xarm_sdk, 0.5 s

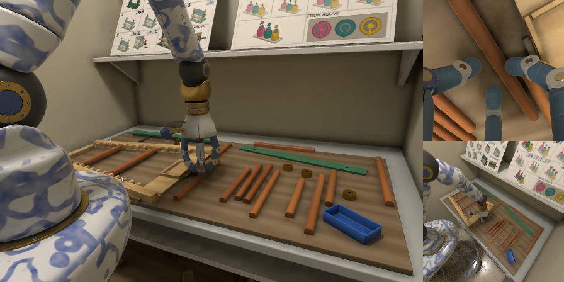R 446 -71 847, 0 0 -100, 87 49 0, 30, tips 0 -23 147, 20 11 147, -20 11 147. Base. Camera -128 -398 1147, 84 43 -32, 44 -90 -5
arm.set_servo_cartesian([446.1, -71.4, 847.1, 179.9, 0.0, 119.5])
arm.set_gripper_position(178)
arm.move_thumb(0.0, -22.9, 146.7)
arm.move_index(19.9, 11.0, 146.8)
arm.move_middle(-19.8, 11.4, 146.7)
base.move(0.0, 0.0, 0.0)

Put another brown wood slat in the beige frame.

arm.set_servo_cartesian([445.2, -69.6, 839.0, 180.0, 0.0, 119.5])
arm.set_gripper_position(180)
arm.move_thumb(0.0, -23.0, 147.0)
arm.move_index(20.2, 11.1, 146.9)
arm.move_middle(-20.2, 11.3, 147.1)
base.move(-0.1, -0.1, 0.0)
